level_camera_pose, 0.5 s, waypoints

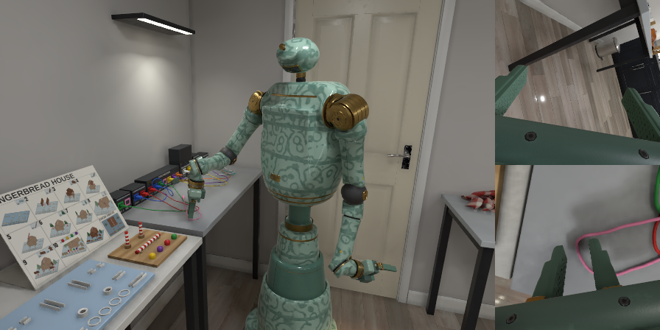R -241 544 1219, -20 98 -5, -23 0 97, 27. L 552 746 1092, 91 32 25, 41 -72 -56, 110. Base. Camera 1437, 0 26 97, 100 -1 0
R440636555480598495477500597027 L638686523591532525541428444110 B500500500

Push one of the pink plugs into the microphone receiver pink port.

R434618562469595503512501599032
